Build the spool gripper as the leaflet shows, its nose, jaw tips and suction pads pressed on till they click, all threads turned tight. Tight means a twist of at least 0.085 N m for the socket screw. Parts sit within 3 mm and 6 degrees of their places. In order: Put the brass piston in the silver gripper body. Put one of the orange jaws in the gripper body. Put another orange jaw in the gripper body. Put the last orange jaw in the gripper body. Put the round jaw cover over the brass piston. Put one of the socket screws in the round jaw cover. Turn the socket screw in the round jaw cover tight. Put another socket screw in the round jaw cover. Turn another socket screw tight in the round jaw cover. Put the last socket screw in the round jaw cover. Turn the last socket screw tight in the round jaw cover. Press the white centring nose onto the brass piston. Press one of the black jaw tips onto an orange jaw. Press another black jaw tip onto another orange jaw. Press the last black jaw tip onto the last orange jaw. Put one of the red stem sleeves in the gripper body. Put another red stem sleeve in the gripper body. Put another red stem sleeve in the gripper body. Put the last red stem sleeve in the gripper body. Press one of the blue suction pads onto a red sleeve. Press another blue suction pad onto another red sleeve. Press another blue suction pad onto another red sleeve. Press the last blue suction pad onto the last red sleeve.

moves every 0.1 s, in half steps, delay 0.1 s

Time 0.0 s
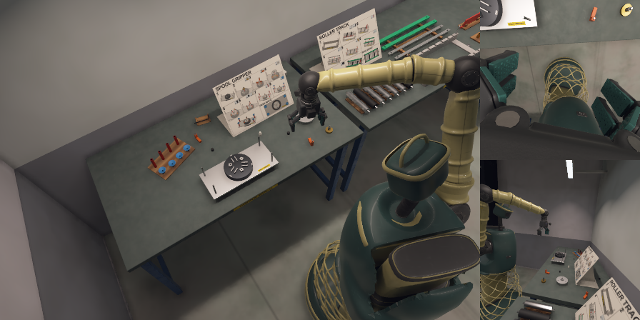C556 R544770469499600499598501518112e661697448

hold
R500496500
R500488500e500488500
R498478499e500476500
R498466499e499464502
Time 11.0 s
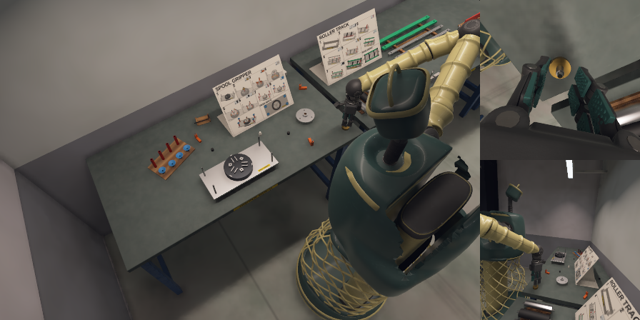C556 R609846531500600500524500597040e712727533

R500532500
R498518499
hold
hold
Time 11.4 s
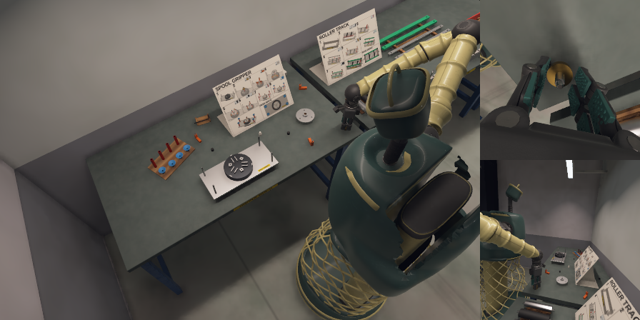C556 R609853531500600500524500597040e709728536

R501498498500500500460
hold
R498500499
hold
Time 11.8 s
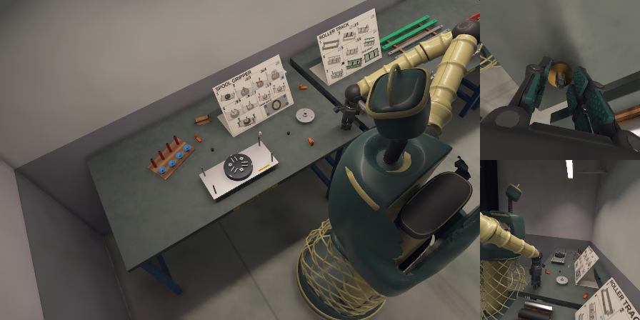C556 R609853531500600500524500597024e709729535

hold
hold
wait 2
R500490500
R494478498
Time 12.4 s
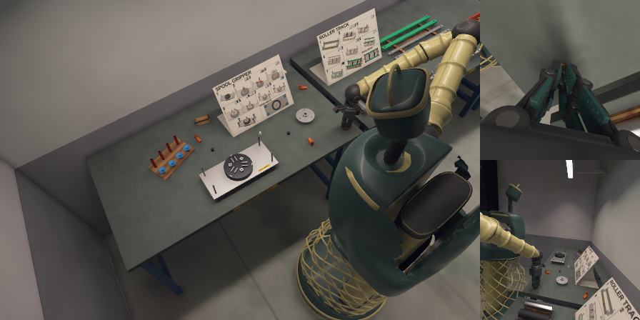C556 R609853531500600500524500597008e709729536

R469464488
R443454476e442456522
R417454467e409446533
R404458462e387442537
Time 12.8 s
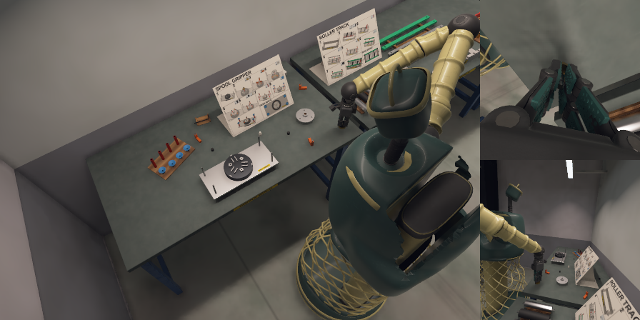C556 R599844527501600500524500597008e697720540

R399462459e378446532
R401466460e380452526
R399468462e382458520
R398468460e382462513
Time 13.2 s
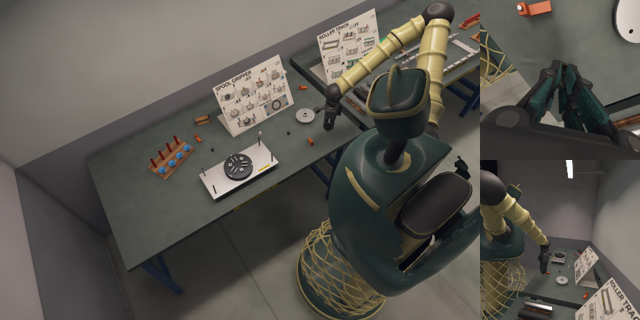C556 R577837519501600500524499597008e670708546

R396470459e384468507
R396470459e386472501
R396472459e388474498
R398474460500500503500e394476493
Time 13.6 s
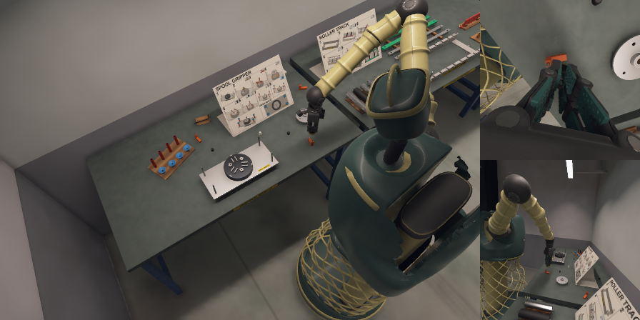C556 R555831510501600500524500597008e644701546

R396474459e395484488
R396474459e397488485
R395476461e401490483
R395478461e401492480
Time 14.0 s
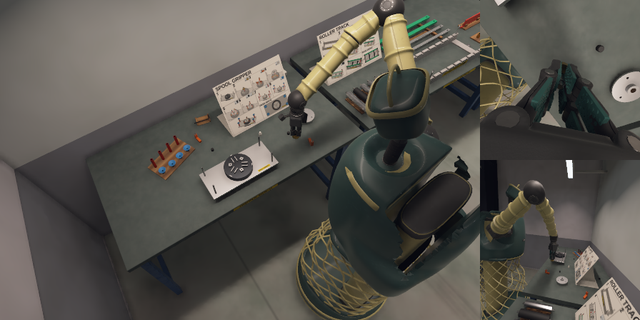C556 R533826501501600500524499597008e621698543

R396478459e403496477
R396478459e408496473
R396482459e410502471
R395482461e412506471
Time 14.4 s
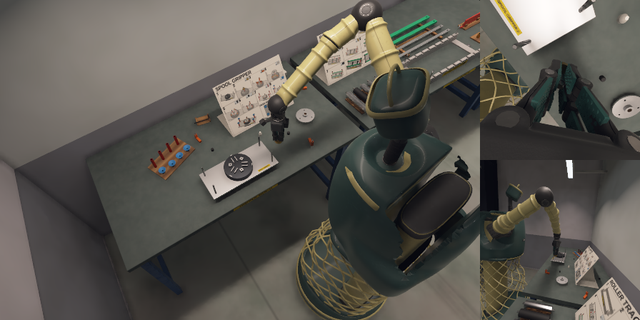C556 R513822494501600500524500597008e604697539

R395484461e413508467
R396486459e414512465
R396488459e415514463
R396490459e417518462
